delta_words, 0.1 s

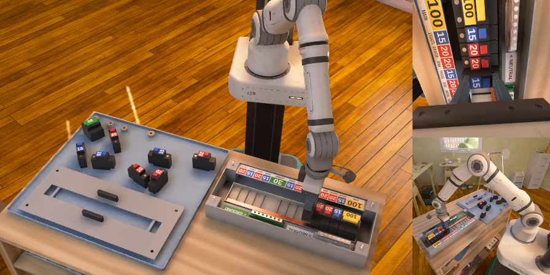R 280 1105 920, 0 100 0, -40 0 -92, 39. Base. Camera 2003, -1 68 73, 100 2 0

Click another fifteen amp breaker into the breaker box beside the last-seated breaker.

R right 1 down 1 ccw 1 close 39 B500500500
